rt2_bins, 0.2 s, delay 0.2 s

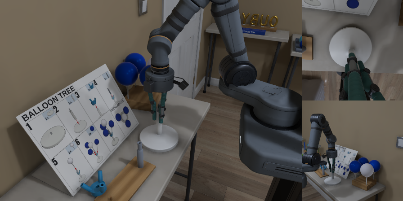R 451 3 891, 0 0 -100, 63 -78 0, 21. Base. Camera 247 729 1440, 26 -81 -53, -95 -30 -1

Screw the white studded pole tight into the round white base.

0 128 128 128 128 128 48 229 128 128 128
